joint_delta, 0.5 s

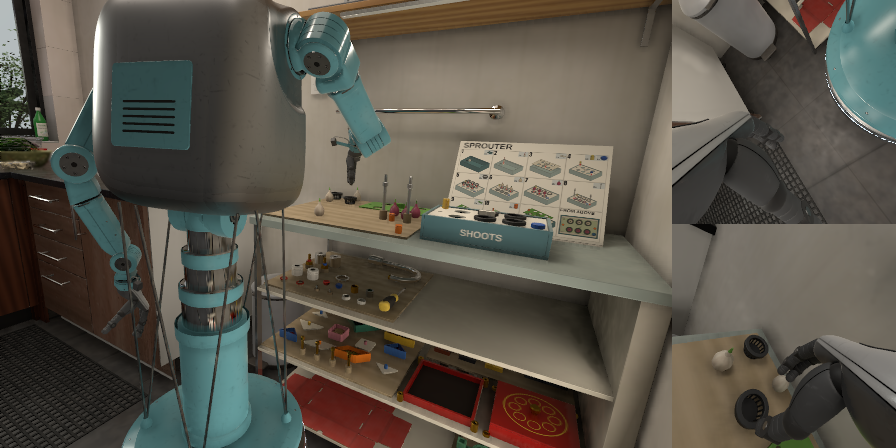R joints 59 12 -37 62 30 -65 10, 670 -139 860, -1 0 -100, 96 28 -1, 61, tips 15 9 125, 23 84 126, 7 85 125. L joints -17 27 -38 58 -10 -25 49, 28 340 444, -54 17 -83, -84 -1 54, 96, tips 15 12 123, 21 -106 124, 4 -106 125. Torso joints 293. Base. Camera -650 -522 1007, 92 31 -23, 32 -95 4

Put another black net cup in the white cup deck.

R497501501498500506499501t500500500i500500500m500500500 B500500500
